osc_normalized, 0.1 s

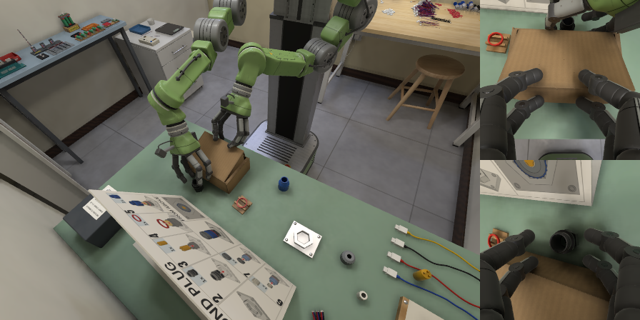R 714 33 51, 30 41 -86, 12 -91 -39, 56, tips 19 -36 146, 18 36 147, -18 37 147, -18 -36 147. L 568 57 100, 65 -2 -76, -2 -100 0, 40, tips 19 28 147, 18 -28 147, -18 -28 147, -18 28 146. Base. Camera 919 396 626, -46 -39 -80, -55 83 -8

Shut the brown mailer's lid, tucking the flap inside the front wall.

[0.000, 0.000, 0.000, 0.000, 0.000, 0.000, 0.12, 0.000, 0.000, 0.000, 0.000, 0.000, 0.000, 0.000, 0.000, 0.000, 0.000, 0.000, 0.000, 0.012, 0.005, 0.013, 0.000, 0.001, -0.014, 0.37, 0.000, 0.000, 0.000, 0.000, 0.000, 0.000, 0.000, 0.000, 0.000, 0.000, 0.000, 0.000, 0.000, 0.000, 0.000]
